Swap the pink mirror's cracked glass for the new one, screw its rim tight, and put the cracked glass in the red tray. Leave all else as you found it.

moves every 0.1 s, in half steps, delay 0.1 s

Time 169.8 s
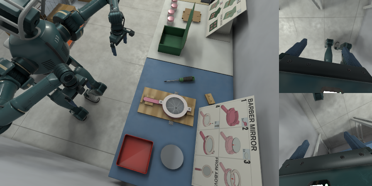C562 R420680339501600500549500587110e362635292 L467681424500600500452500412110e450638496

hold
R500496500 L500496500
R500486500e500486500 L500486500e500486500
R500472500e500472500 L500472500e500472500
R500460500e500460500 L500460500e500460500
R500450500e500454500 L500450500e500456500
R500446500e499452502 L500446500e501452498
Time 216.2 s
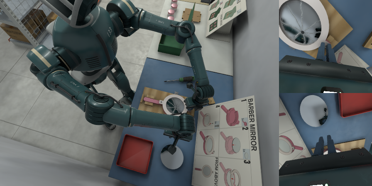C562 R537684287500600500404500527012e464614297 L571706331500600500592500540007e551626399

L503502499501378498500
L502502501502378501500
L502502501500378500500
L502502501501378498500
L504502501503380499500
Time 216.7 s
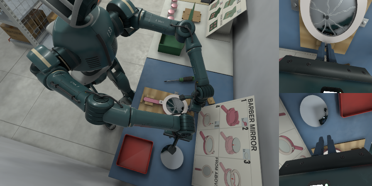C562 R537684287500600500404500527012e464614297 L571706331499600500518501598007e551626399

L504502501502378501500
L504502501502378501500e496486492
L503502503503378499500
L503502503503378499500
L501502503503378499500
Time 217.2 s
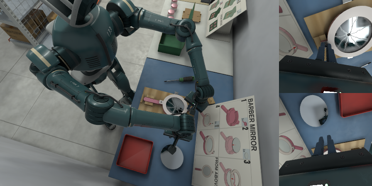C562 R537684287500600500404500527012e464614297 L571706331500600499415500553007e550622397

L501502503502386501500
L501502503500428500500
L501502503500472500500
hold
L499502502
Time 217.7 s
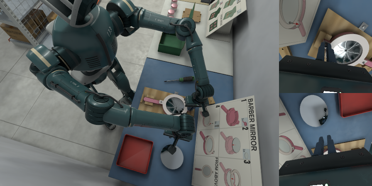C562 R537684287500600500404500527012e464614297 L571706331500600499400500501007e550621397

L499502502502504501507
L499502502502524501500
L500502500500550500500
L501500498498580499500
L500500500498604499500
L500500500500618500500
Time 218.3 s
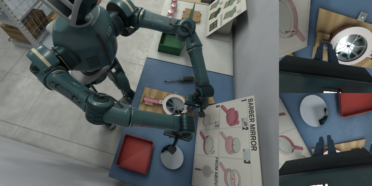C562 R537684287500600500404500527012e464614297 L572706331500600499409500542014e550623398

L500500500500620500500
L500500500498620499500
L500500500498620499500
L500500500500620500500
L500500500500622500500
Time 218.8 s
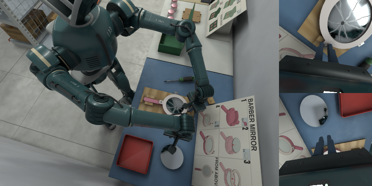C562 R537684287500600500404500527012e464614297 L571706331500600500483500598014e551625399

L500500500500620500500
L500500500500620500500e500502500
L500500500497618501500
L500500500497620501500
L502500501500620500500
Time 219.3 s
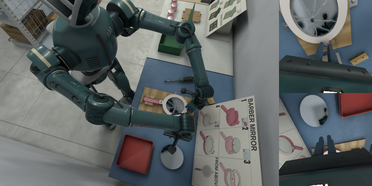C562 R537684287500600500404500527012e464614297 L571706331500600500585500553014e551627399

L500500500500618500500
L500500500500618500500
L500500500498618499500
L501500498497618501500e501498498
L500500500499620502500
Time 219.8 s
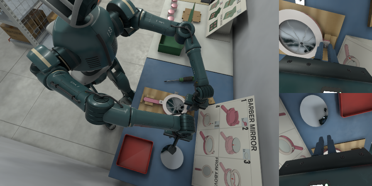C562 R537684287500600500404500527012e464614297 L571706331501600500587499451014e551628400

L500500500500622500500
L500500500500618500500
L500500500498620499500
L500500500498620499500
L500500500500620500500
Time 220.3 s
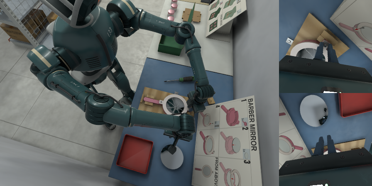C562 R537684287500600500404500527012e464614297 L571706331501600500499500400014e551629401

L500500500500620500500
L500500500500620500500
L500500500500612500500
L500500500500572500500
L500500500500528500500
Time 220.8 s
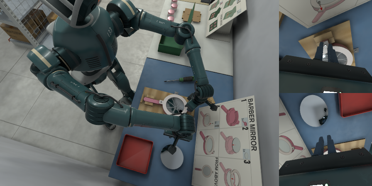C562 R537684287500600500404500527012e464614297 L572706331500600500414500449014e551631401

hold
hold
L500500500500484500496
L498500499500464500500e499490496
L498500499500428500497
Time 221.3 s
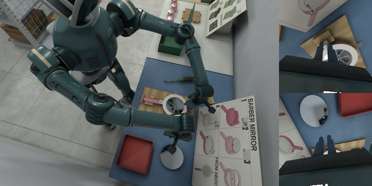C562 R537684287500600500404500527012e464614297 L572706331500600500415500447010e551630401

L500500500500398500500
L500500500500382500497
L500500500500380500500
L500500500502378501500
L500500500502378501500
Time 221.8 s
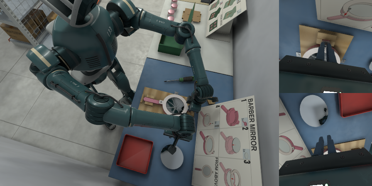C562 R537684287500600500404500527012e464614297 L571706331501600500481500402008e551629401

L500500500500378500500
L500500500500380500500
L500500500500380500500e500488494
L500500500503380499500
L500502500503378499500
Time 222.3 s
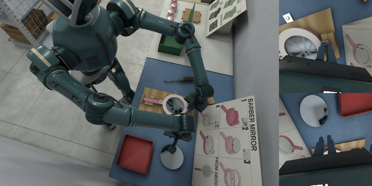C562 R537684287500600500404500527012e464614297 L571706331500600500585500447008e551628399

L500502500500380500500
L500502500500380500500
L500502500500380500500
L500502500502378501500
L500502500500378500500
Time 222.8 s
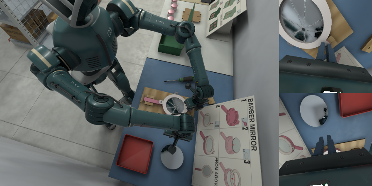C562 R537684287500600500404500527012e464614297 L571706331500600500592500540008e551627399

L500502500503380499500
L500502500503378499500
Re502500501 L500502500502378501500e497488495
L502502501500378500500
L502502501500378500500
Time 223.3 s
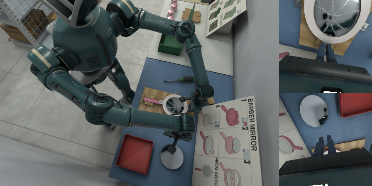C562 R537684287500600500404500527012e464614297 L571706331499600500507500600008e550625399

L499502502502378501500
L499502502502380501500
L500502500503380499500
L500500500503380499500
L502498501500386500500
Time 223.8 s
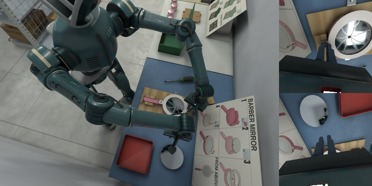C562 R537684287500600500404500527012e464614297 L571706331500600500410500543008e550622398

L500498500500426500500
L500496500
L500498500500496500500
hold
L500500500
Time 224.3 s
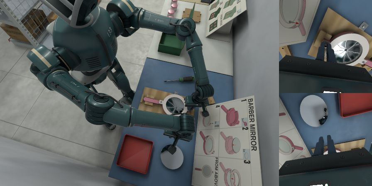C562 R537684287500600500404500527012e464614297 L571705331500600500400500501008e550621398

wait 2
L500498500
L501496503500502500500
L502496513500514500500
L504498526502528501500
L507500538502538501500
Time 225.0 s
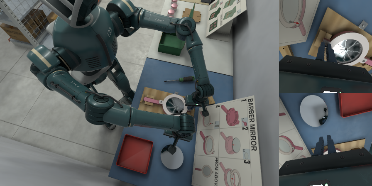C562 R537684287500600500404500527012e464614297 L571705332500600499400500505008e550621399

L507500540500542500500
L503500543500544500500
L500502546500548500500e511488539
L497506549500550500500
L495506551500554500500
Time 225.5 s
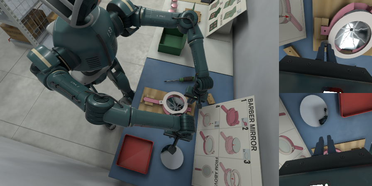C562 R537684287500600500404500527012e464614297 L573705344500600500411500546008e554618411

L492504552500556500500
L488504553499556502500
L483502555499558502500
L479500554500560500500
L475500553500562500500e502508561
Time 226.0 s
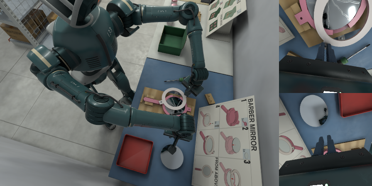C562 R537684287500600500404500527012e464614297 L570706358500600500446500584008e556617426

L471500552500562500500
L467502553502562501500
L464500549500564500500
L459500544500564500500
L455500543500564500500
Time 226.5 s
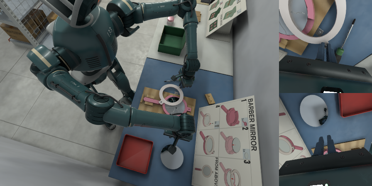C562 R537684287500600500404500527012e464614297 L562706370500600500493500600008e555619437

L455500538500562500500e492514546
L453500536499562502500
L450500533501562503500
L447500528500560500500
L447500521500560500500
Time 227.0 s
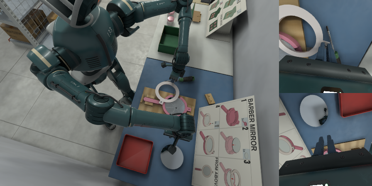C562 R537684287500600500404500527012e464614297 L549706380500600500553500585008e553621450

L448502518500558500500
L449502516500556500500
L450502512499554502500e498510506
L451502508499552502500e500510500
L453502504500548500500e503506490
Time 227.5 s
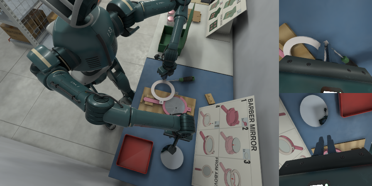C562 R537683287500600500404500527012e464614297 L536706385500600500588500547008e552622452

L456502501500544500500
L458502500500542500500
L463502499500540500500
L468502496500536500500
L480502498501522503500
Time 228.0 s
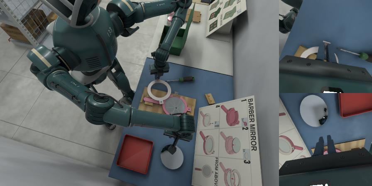C562 R537684287500600500404500527012e464614297 L525707385500600499600500510008e554623448

hold
L500500500500500500500
hold
hold
L500500500500500500505
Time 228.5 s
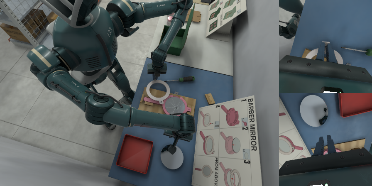C562 R537684287500600500404500527012e464614297 L523707384500600500600500503008e554623447

hold
L500496500
L501486498
R501502503 L506478495
R504506514 L523476480496506501500
